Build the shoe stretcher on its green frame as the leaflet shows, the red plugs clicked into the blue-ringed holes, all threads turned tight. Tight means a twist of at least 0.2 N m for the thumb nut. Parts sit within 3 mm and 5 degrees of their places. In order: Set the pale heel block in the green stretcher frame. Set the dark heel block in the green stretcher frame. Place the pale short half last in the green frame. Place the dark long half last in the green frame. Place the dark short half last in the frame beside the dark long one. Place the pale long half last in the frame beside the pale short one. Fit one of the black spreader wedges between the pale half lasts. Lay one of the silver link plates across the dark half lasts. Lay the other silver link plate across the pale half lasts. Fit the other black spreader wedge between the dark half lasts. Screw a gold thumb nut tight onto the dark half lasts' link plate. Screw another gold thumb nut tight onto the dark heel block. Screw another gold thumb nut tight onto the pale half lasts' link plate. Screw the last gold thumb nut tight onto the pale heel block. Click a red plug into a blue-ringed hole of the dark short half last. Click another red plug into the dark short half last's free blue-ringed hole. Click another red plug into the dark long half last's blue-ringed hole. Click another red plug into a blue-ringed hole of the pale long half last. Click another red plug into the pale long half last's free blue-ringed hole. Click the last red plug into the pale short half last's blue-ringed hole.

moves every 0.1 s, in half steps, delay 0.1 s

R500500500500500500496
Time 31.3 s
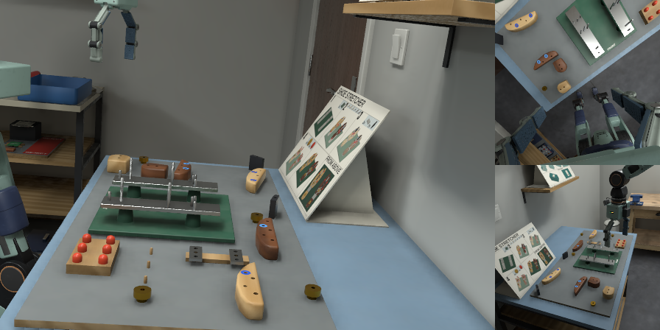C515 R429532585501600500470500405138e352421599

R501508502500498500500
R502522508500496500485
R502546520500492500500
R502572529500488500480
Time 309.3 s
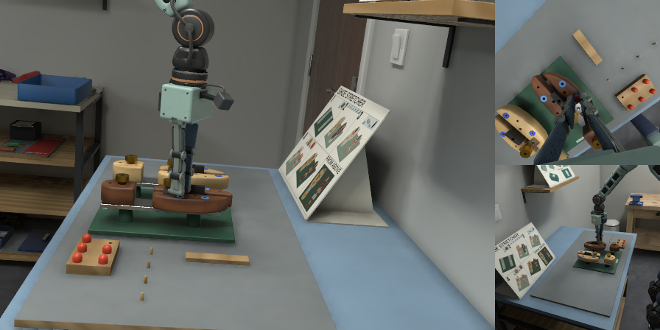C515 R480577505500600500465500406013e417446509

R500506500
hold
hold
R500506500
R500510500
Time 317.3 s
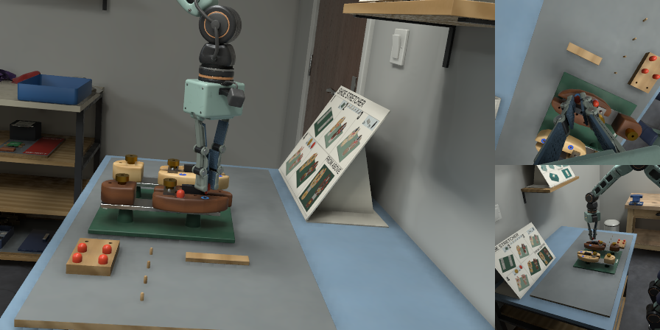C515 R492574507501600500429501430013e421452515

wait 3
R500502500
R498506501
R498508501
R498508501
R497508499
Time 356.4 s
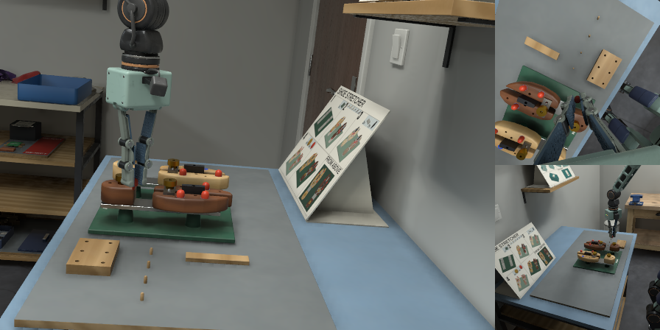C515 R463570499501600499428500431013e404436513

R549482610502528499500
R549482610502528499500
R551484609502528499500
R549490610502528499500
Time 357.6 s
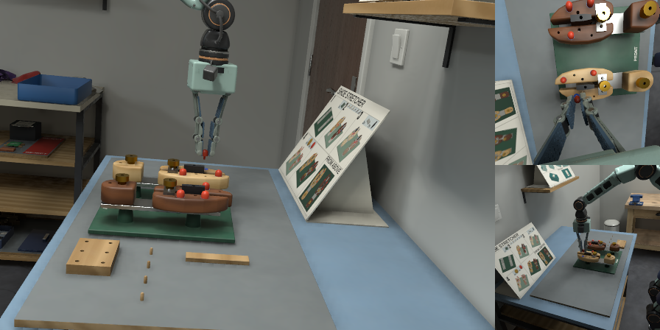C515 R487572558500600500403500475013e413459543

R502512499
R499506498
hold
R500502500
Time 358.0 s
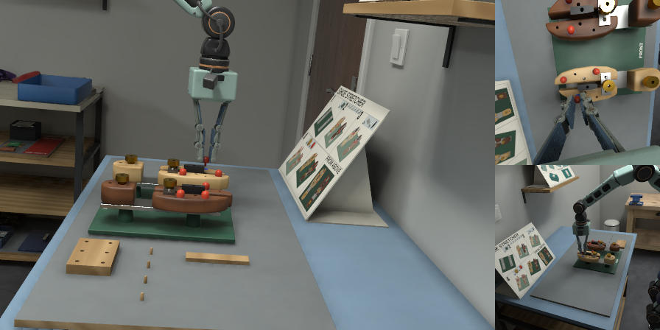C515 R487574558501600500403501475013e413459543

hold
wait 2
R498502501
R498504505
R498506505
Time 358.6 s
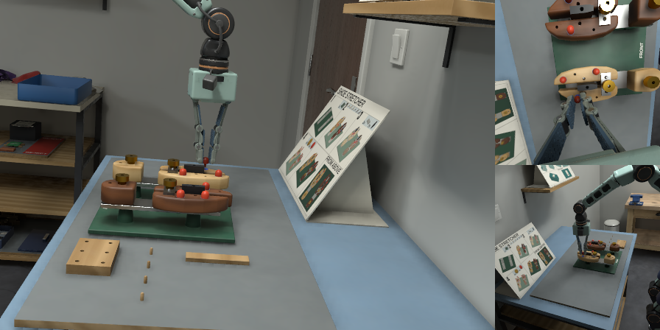C515 R487575558501600500403501475013e413460544

R499508503
R500508500
R500510500
R500510500
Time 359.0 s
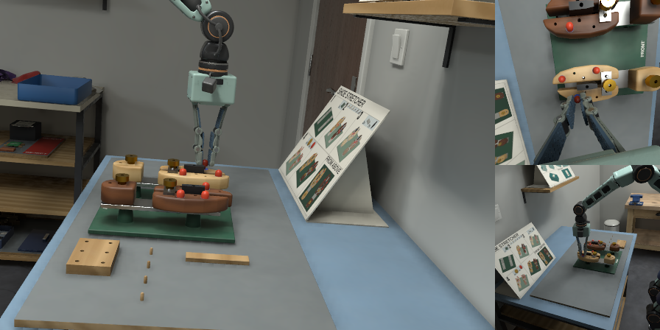C515 R487577559501600500403501475013e414461544

R500510500
R500508500
hold
hold
R500508500
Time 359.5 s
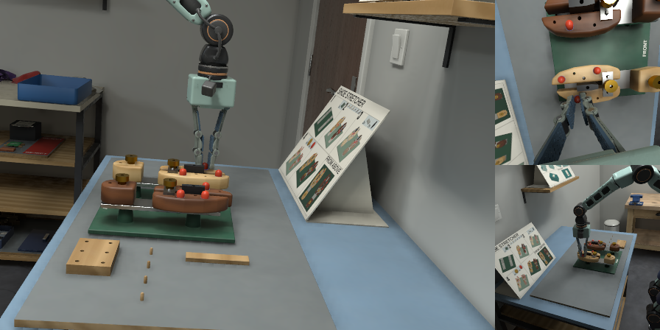C515 R487578559501600500403501475013e414461544

R500512500
R500516500
R500520500
R500522500
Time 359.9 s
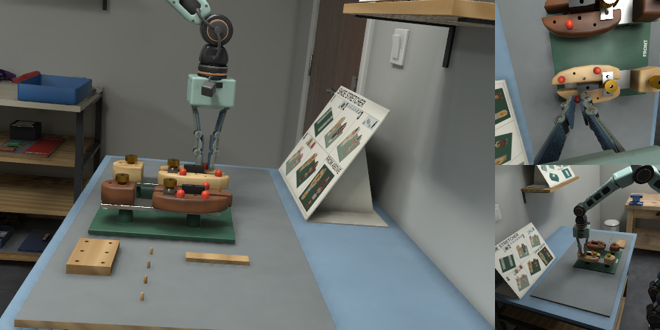C515 R487578559501600500403501475013e414462544

hold
R500514500
R500506500
R500502500
R500498500
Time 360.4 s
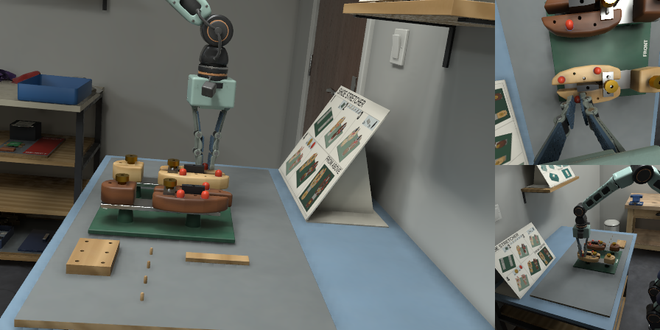C515 R487578559501600500403501475013e414461544

hold
hold
R500500500500500500510
R500500500500500500506
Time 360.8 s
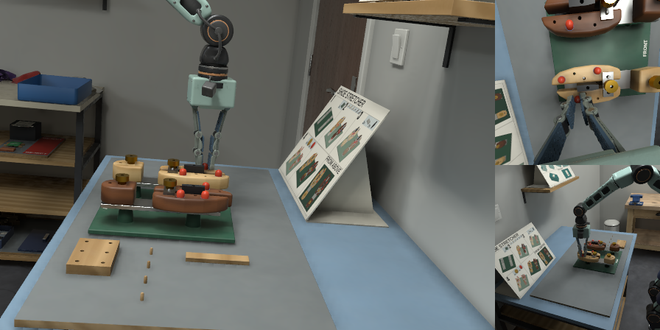C515 R487578559501600500403501475016e414461544

hold
hold
hold
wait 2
R500484500
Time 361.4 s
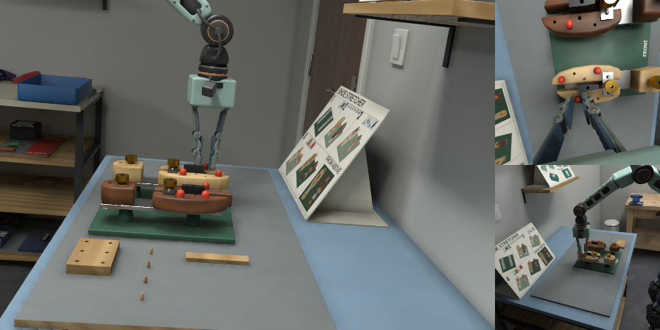C515 R487578559501600500403501475020e414461544

R497466499500500500510
R483440489
R465424474500500500528
R442422456
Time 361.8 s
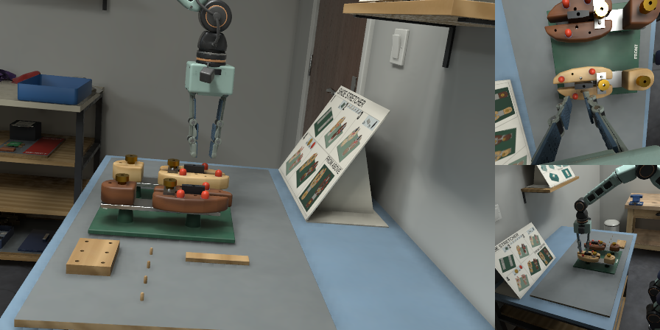C515 R484567556501600500403501475036e408453541

R422434445501500502531
R419446444
R430454447498500501515
R444464460
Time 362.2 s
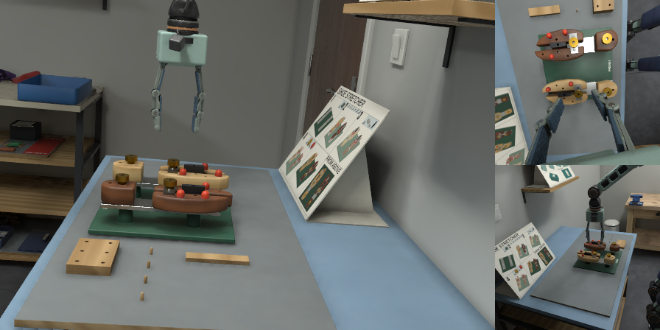C515 R468554544502600501403502475072e394436531

R459474470499500503507
R472482479
R483488486
R490494494
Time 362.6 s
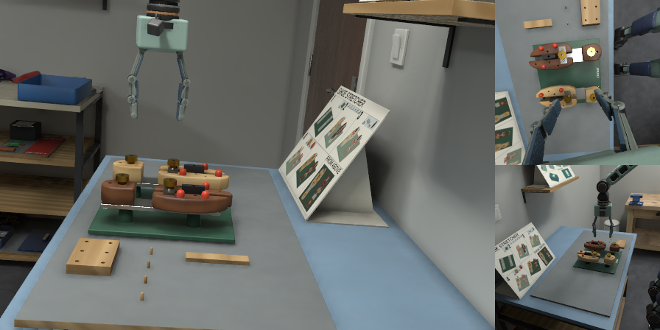C515 R461550539501600501403501475079e388431526

R495498498498500501500
R499500498
R499500498
hold
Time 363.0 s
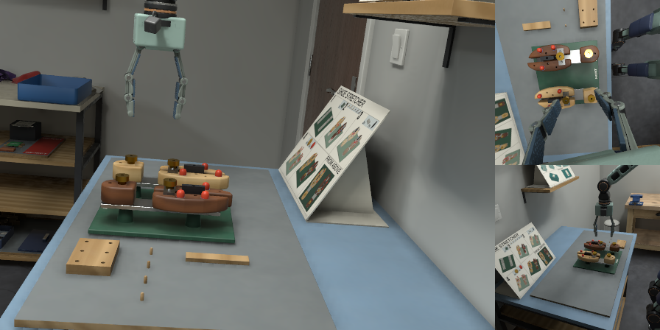C515 R460549538501600501403501475079e387431526

hold
hold
hold
hold
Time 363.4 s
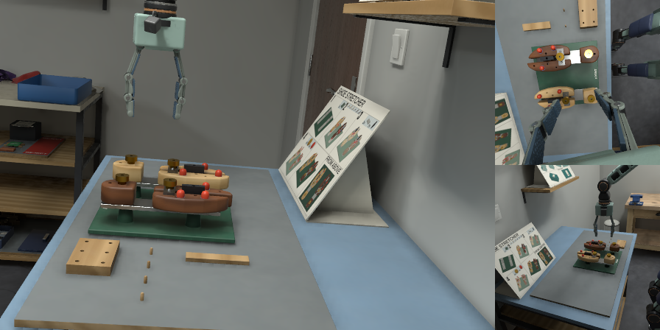C515 R460549538501600500403501475079e387431526

hold
hold
hold
hold
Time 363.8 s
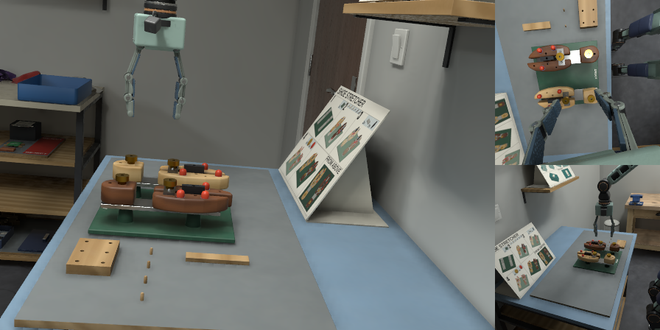C515 R460549538501600500403501475079e387431526

done
